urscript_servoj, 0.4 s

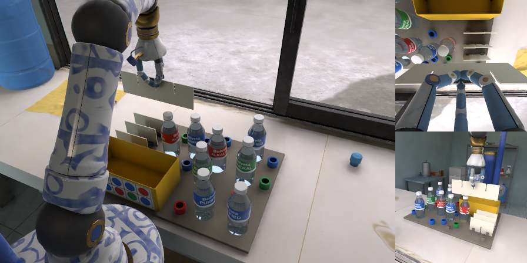R joints -19 32 21 74 -11 76 -36, 505 286 266, 1 1 -100, 23 97 1, 0, tips 0 -8 145, 6 2 146, -8 5 146. Torso joints 589. Base. Camera -18 -388 748, 56 54 -63, 67 -74 -3
servoj([-0.3352, 0.5545, 0.3721, 1.2846, -0.1988, 1.3226, -0.6334])
rq_move(255)
set_thumb([0.000, -0.008, 0.145])
set_index([0.006, 0.002, 0.146])
set_middle([-0.008, 0.005, 0.146])
set_torso([0.589])
set_base([0.000, 0.000, 0.0000])

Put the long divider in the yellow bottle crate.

servoj([-0.2861, 0.2703, 0.4096, 1.6905, -0.1123, 1.1972, -0.6124])
rq_move(247)
set_thumb([0.000, 0.004, 0.139])
set_index([-0.011, -0.007, 0.133])
set_middle([0.011, -0.006, 0.133])
set_base([0.000, 0.000, 0.0001])
